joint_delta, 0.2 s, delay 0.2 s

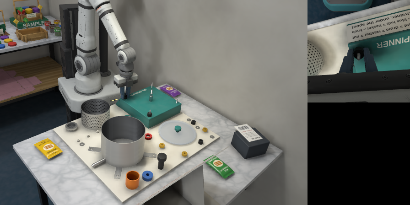R joints -19 -2 140 0 42 15, 341 97 88, -1 0 -100, -8 100 0, 20. Torso joints 392. Base. Camera 1457 -464 872, -70 46 -55, 50 86 9

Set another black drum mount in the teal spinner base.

R500500500500500500516
